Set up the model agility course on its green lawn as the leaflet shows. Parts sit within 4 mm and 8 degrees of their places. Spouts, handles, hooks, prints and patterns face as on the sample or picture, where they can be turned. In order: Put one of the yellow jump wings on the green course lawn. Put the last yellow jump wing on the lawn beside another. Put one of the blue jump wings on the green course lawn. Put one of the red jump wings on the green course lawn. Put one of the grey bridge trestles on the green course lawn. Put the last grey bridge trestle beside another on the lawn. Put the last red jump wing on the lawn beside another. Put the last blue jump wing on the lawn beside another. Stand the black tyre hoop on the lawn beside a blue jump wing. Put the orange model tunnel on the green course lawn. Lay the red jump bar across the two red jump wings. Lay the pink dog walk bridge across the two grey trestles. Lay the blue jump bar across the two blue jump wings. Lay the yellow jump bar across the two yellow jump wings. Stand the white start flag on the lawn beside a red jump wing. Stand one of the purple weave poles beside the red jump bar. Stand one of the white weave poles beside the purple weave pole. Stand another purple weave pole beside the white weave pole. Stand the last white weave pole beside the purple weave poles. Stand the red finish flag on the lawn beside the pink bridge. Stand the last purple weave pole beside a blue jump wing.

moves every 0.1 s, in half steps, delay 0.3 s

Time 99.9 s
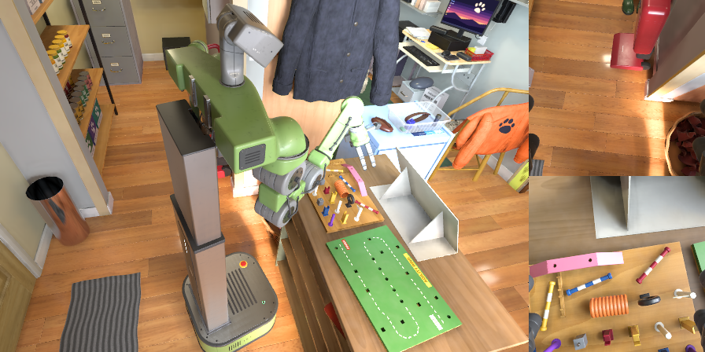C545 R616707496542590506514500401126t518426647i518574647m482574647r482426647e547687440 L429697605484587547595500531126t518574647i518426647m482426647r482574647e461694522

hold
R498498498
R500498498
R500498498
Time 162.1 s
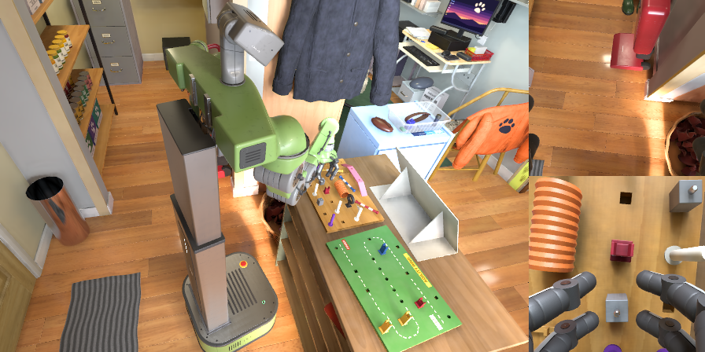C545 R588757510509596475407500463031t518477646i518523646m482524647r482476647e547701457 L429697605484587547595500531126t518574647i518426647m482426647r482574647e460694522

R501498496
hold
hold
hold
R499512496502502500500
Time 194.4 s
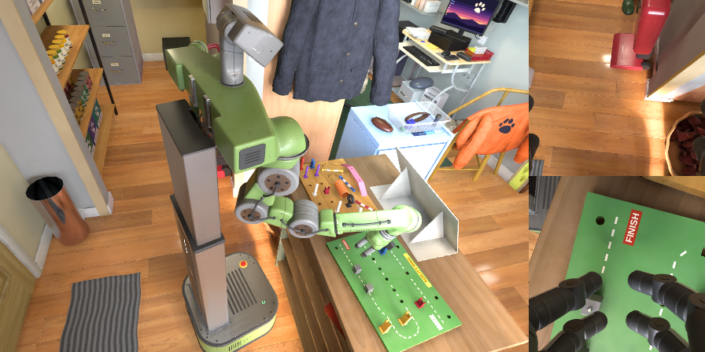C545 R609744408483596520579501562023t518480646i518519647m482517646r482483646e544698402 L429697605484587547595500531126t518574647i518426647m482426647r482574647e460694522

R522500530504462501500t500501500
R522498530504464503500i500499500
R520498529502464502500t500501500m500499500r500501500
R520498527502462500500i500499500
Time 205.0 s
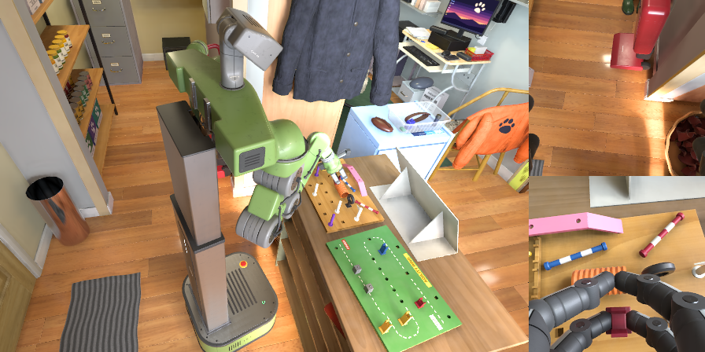C545 R600735490557582509514501401000t518492646i518505646m482513646r482489646e527697418 L429697605484587547595500531126t518574647i518426647m482426647r482574647e461694522

R558510406500532500500
R558512406500532498500
R555512408498530498500
R557514408498530500500
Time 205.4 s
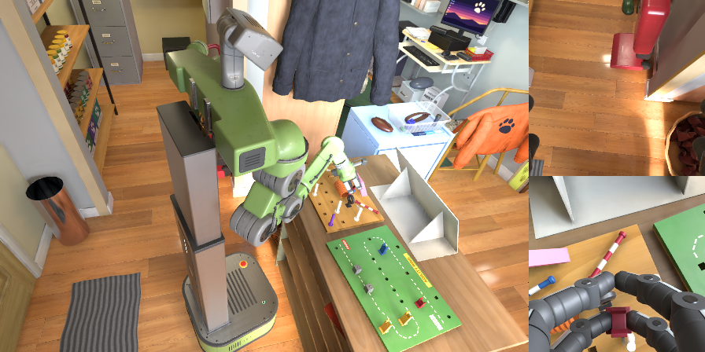C545 R612733471557582496493500400000t518492646i518505646m482513646r482489646e528698416 L429697605484587547595500531126t518574647i518426647m482426647r482574647e461694522

R557514408498532500500
R557514408500532500500
R555514408500530500500
R555514408498530500500
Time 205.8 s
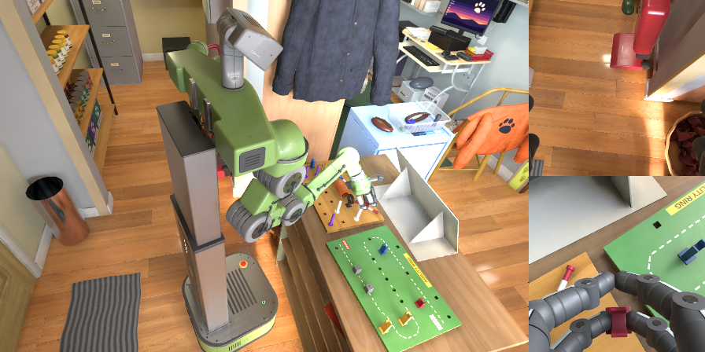C545 R624736452555582484472500404000t518492646i518505646m482513646r482489646e530699414 L429697605485587547595500531126t518574647i518426647m482426647r482574647e460694522

R555514408498530498500
R557514408500530498500
R557514408500530498500
R557512408500532500500
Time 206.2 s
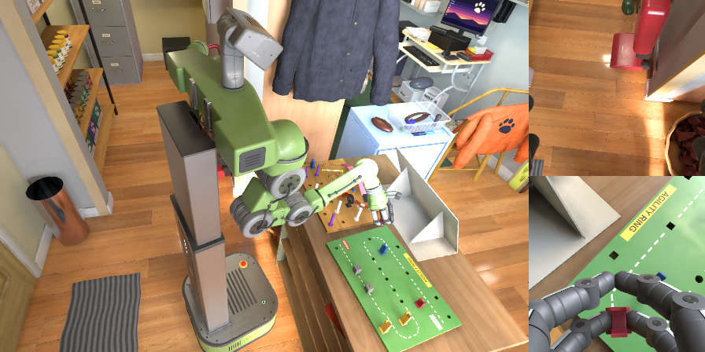C545 R636739432550582472451500413000t518492646i518505646m482513646r482489646e537700414 L429697605485587547595500531126t518574647i518426647m482426647r482574647e460694522

R557512408498530500500
R557512408498530500500
R557514408500530498500
R557512408500530498500
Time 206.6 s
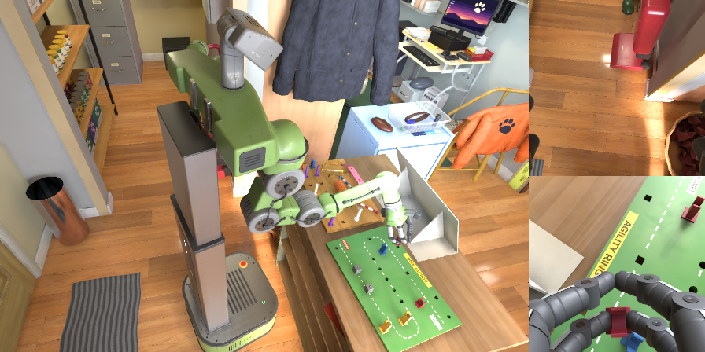C545 R648742413542582462433500426000t518492646i518505646m482513646r482489646e547700414 L429697605485587547595500531126t518574647i518426647m482426647r482574647e460694522

R557512408500530498500
R557512410500530498500
R557516410498530500500
R554524414498528500500
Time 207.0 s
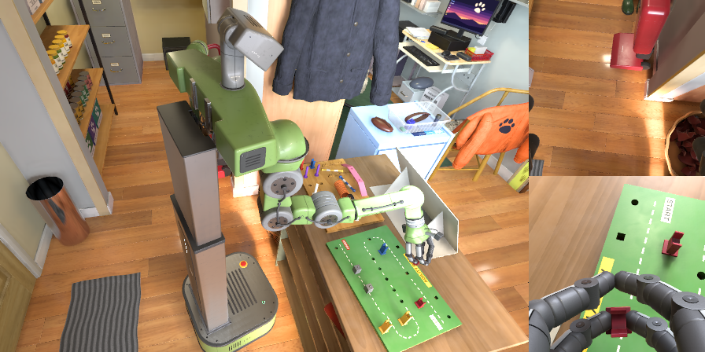C545 R660745394533582453418500442000t518492646i518505646m482513646r482489646e561698412 L429697605485587547595500531126t518574647i518426647m482426647r482574647e460694522

R551532421500524498500
R533542447500516498500
R514544476500508498500
R501530494
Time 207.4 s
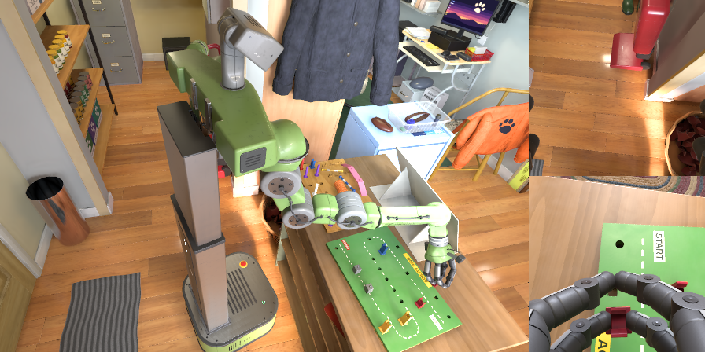C545 R672750375521582447408499461000t518492646i518505646m482513646r482489646e579692407 L429697605484587547595500531126t518574647i518426647m482426647r482574647e460694522

hold
hold
hold
R500500500
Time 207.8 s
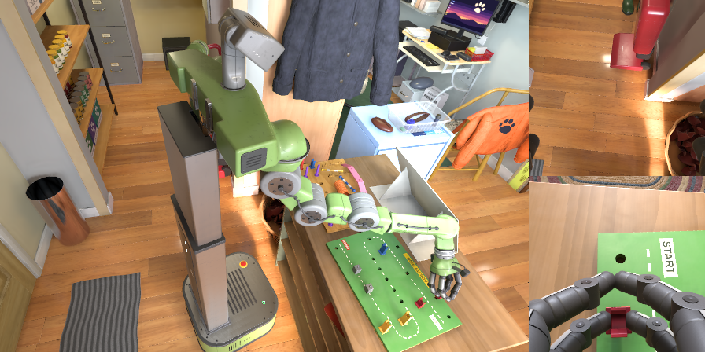C545 R675757370519582446406500467000t518492646i518505646m482513646r482489646e587690404 L430697605484587547595500531126t518574647i518426647m482426647r482574647e460694522

R500500500
R500504500e508486501
R502510498498500502500
R502516498
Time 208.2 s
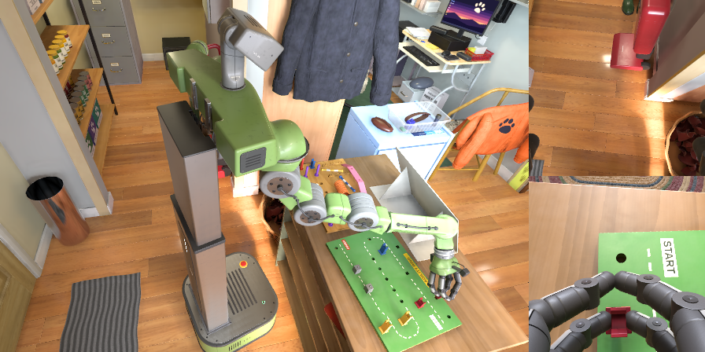C545 R675757370519582446406500467000t518492646i518505646m482513646r482489646e587690404 L429697605484587547595500531126t518574647i518426647m482426647r482574647e460694522

R500522500
R498516500
hold
hold
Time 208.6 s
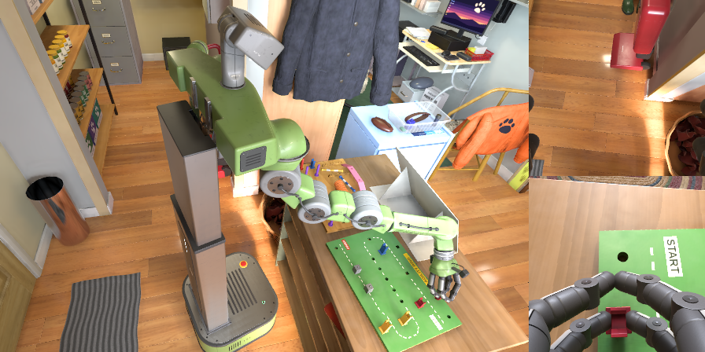C545 R675760370518581445406499467000t518492646i518505646m482513646r482489646e590687404 L429697605484587547595500531126t518574647i518426647m482426647r482574647e460693522

hold
hold
Rt500500499i500500499m500497499r500501499
Rt500494500i500507500m500501500r500497500
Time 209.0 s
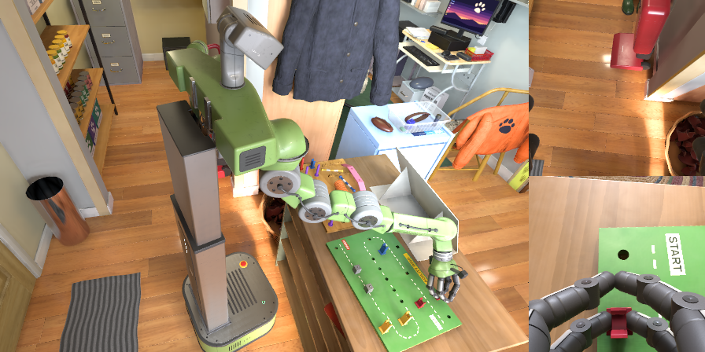C545 R676761370519581445406499466000t518492646i518505646m482513646r482489646e590688404 L429697605484587547595500531126t518574647i518426647m482426647r482574647e461693522

Rt500491501i500511501m500503501r500494501
Ri500510501m500504501r500494501
hold
Ri500503500m500502500r500498500
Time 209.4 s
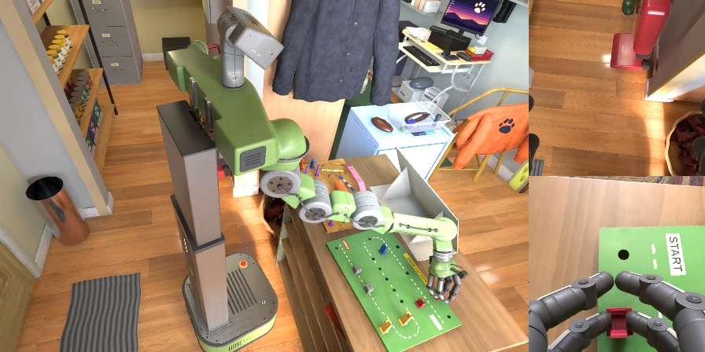C545 R676761370519581445406499466004t518489646i518509646m482514646r482488646e590688404 L429697605484587547595500531126t518574647i518426647m482426647r482574647e461693522

hold
R498496500
R496482499
R496468499m500499500
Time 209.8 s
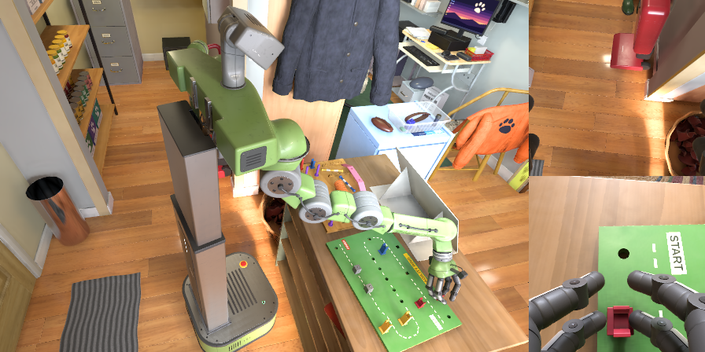C545 R676762370518581445406499467018t518483647i518517647m482518647r482483647e590688404 L430697605484587547595500531126t518574647i518426647m482426647r482574647e461693522

R496460499
R496464499
R498476500
hold
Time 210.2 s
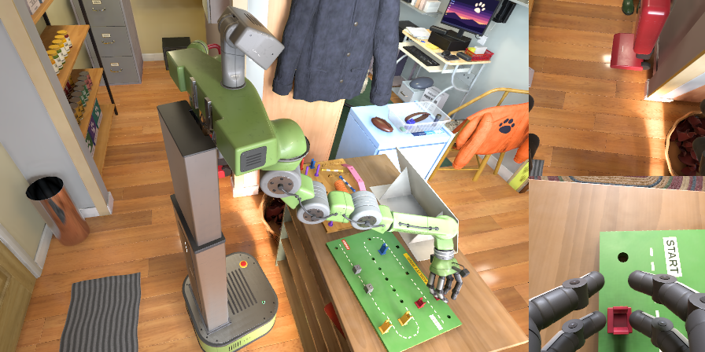C545 R675758370519582445406499467018t518483647i518517647m482518647r482483647e589688404 L429697605484587547595500531126t518574647i518426647m482426647r482574647e460693522

hold
Rt500504500i500497500m500497500r500503500
Rt500506500i500495500m500495500r500505500
Rt500506500i500495500m500495500r500505500
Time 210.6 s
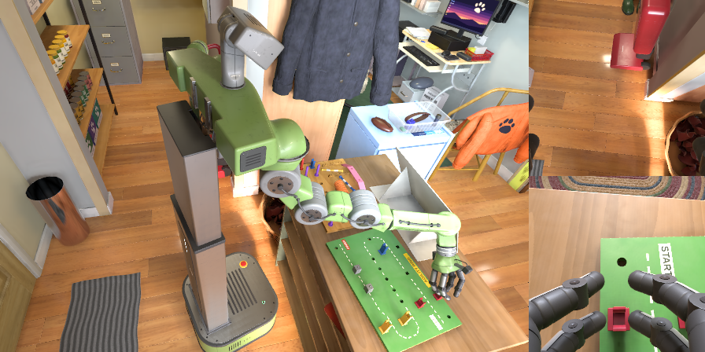C545 R675754370519581445406499466018t518483647i518517647m482517647r482483647e588687404 L429697605484587547595500531126t518574647i518426647m482426647r482574647e461693522

Rt500506500i500495500m500495500r500505500
Rt500506500i500495500m500495500r500505500
Rt500506500i500495500m500495500r500505500
Ri500495500m500495500r500506500
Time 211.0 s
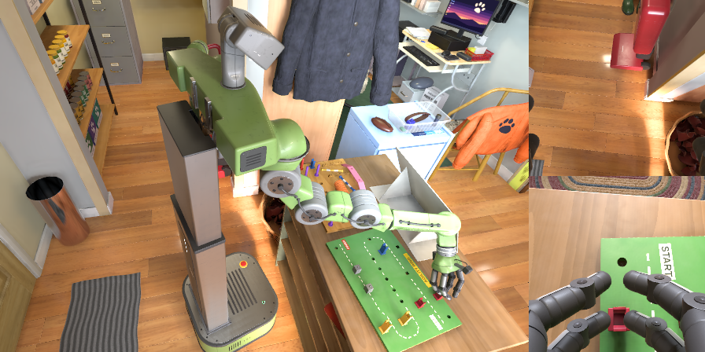C545 R675754370518581445406499467007t518489647i518513647m482512647r482487647e588687404 L429697605484587547595500531126t518574647i518426647m482426647r482574647e460693522

R498508498t500501500i500497500m500497500r500503500
R498516498t500508496i500488495m500489495r500511495
R498522498t500510495i500485493m500486493r500513493
R496526499t500505498i500494497m500495498r500505497
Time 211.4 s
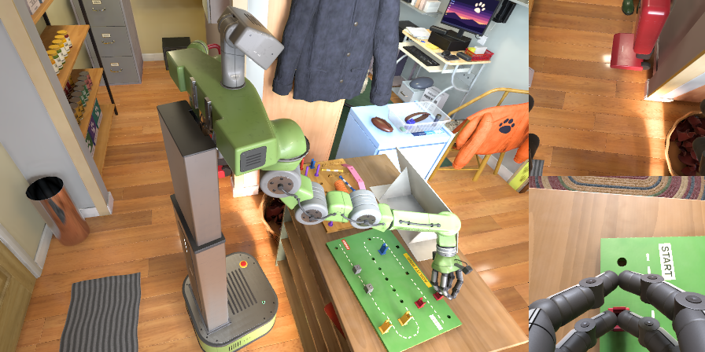C545 R675754370518581445406499467000t518495647i518508647m482507647r482493647e588687404 L429697605484587547595500531126t518574647i518426647m482426647r482574647e460693522

R496530499t500505498r500505498
R496528497t500504498r500505498
R497528495
Ri500495498m500497500r500505498
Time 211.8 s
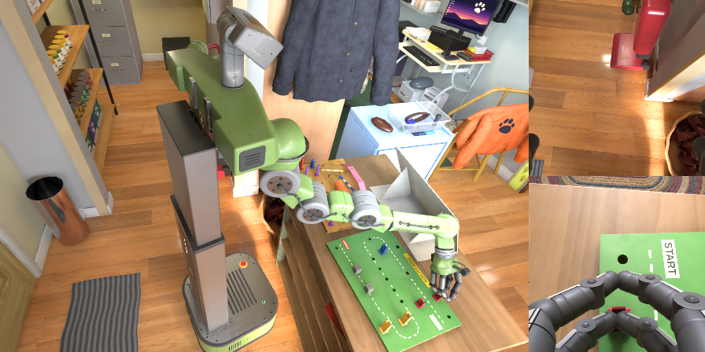C545 R675757370519581445406499467000t518495647i518507647m482505645r482493646e589687404 L429697605485587547595500531126t518574647i518426647m482426647r482574647e461693522

hold
hold
R497506495500502502500
R497484495m500498501
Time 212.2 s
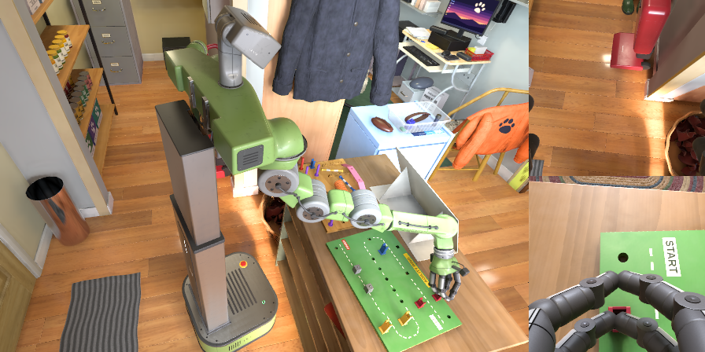C545 R675758370519581445406500466000t518495647i518508647m482504644r482492647e590687404 L428697605485587547595500531126t518574647i518426647m482426647r482574647e461693522

R496456501500500500500
R490432513500496500500t500502499i500496498r500505498
R473430542500490500500t500497499i500501499m500503500r500500499
R456444570500484502500t500487500i500510500m500512501r500491500
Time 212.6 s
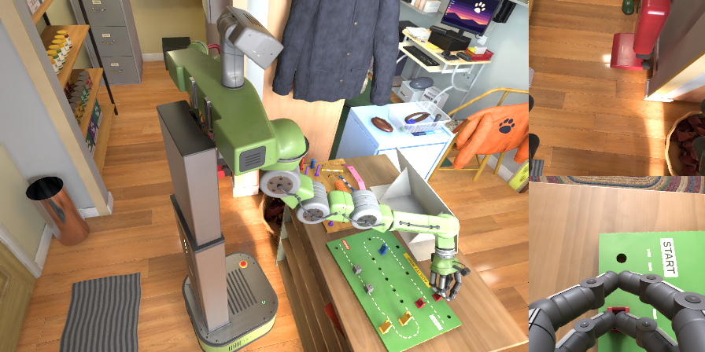C545 R675756370518582445406498467000t518495647i518508647m482505645r482492647e589687404 L430697605484587547595500531126t518574647i518426647m482426647r482574647e461693522

R447466589502478502500t500482500i500516500m500517501r500485500
R446486597501476504500r500486500
R448498599501476504500
R448500599501476504500i500503500
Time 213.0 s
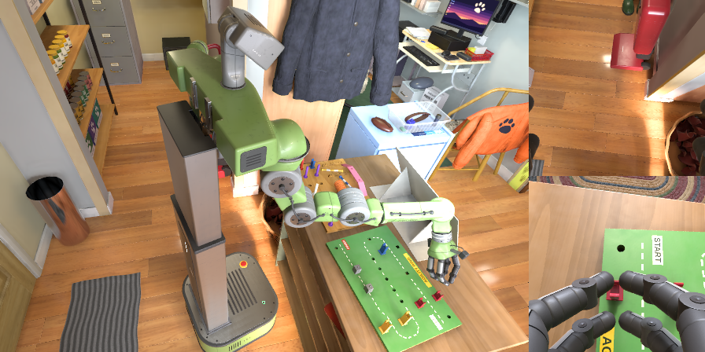C545 R670743380523582447409499458010t518487646i518513646m482512646r482488646e580688407 L429697605484587547595500531126t518574647i518426647m482426647r482574647e460693522

R446500597501476504500
R444500596501476504500
R444498598501476504500t500501500
R446498599503476505500i500499500r500501500
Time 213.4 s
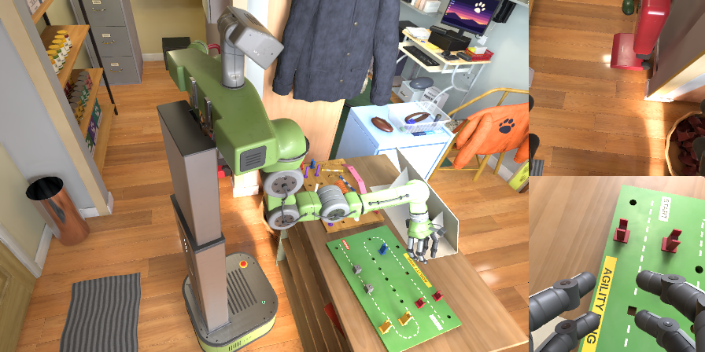C545 R659742401530583453418497443031t518476647i518523647m482523647r482477646e566693414 L429697605484587547595500531126t518574647i518426647m482426647r482574647e461693522

R448498599503476505500
R446500597503476505500
R446498597501476504500
R446498597501474504500
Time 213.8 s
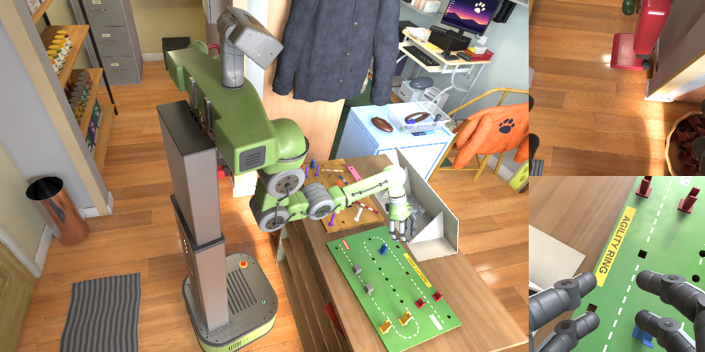C545 R648742422536584460429496430030t518477647i518523647m482523647r482477646e555695418 L429697605484587547595500531126t518574647i518426647m482426647r482574647e461693522

R448498597504474503500
R446500597504476503500
R446498597503476505500
R448496595503476505500
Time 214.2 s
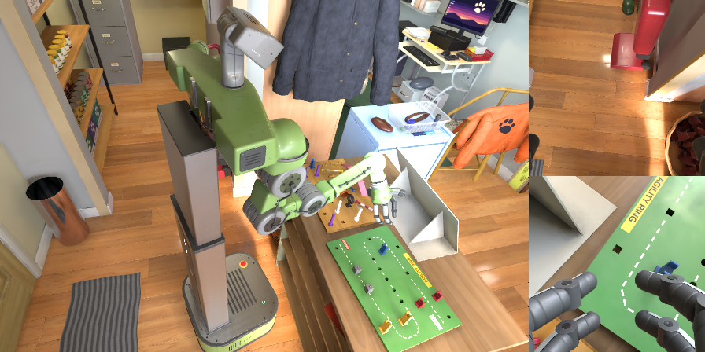C545 R637741442541585467443495418029t518477647i518523646m482523647r482478646e547696422 L429697605484587547595500531126t518574647i518426647m482426647r482574647e461693522

R448496595503476505500
R448498595502476502500
R448498595502476502500
R446498595503476505500
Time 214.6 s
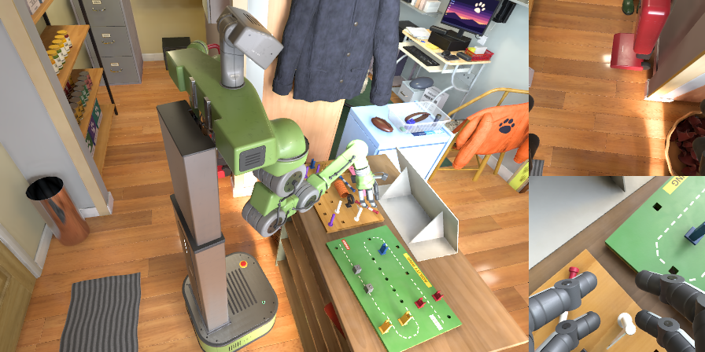C545 R626741463544587476458496409029t518477647i518522646m482523647r482478646e543696426 L429697605484587547595500531126t518574647i518426647m482426647r482574647e461693522

R446496595503474505500
R448496595504474503500
R448496595504476503500
R448494595504476503500
